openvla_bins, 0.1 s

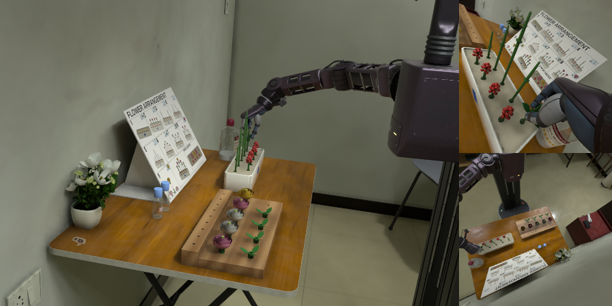R 71 -63 1784, -9 98 16, -95 -3 -32, 4, tips 13 27 105, 13 50 106, 5 37 58, -8 34 52, -18 33 47. Base. Camera 616, 7 -95 -31

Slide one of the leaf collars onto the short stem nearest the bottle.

128 128 128 128 128 128 38 127 129 129 128 127 129 128 128 128 128 128 128 128 128 128 128 128 128
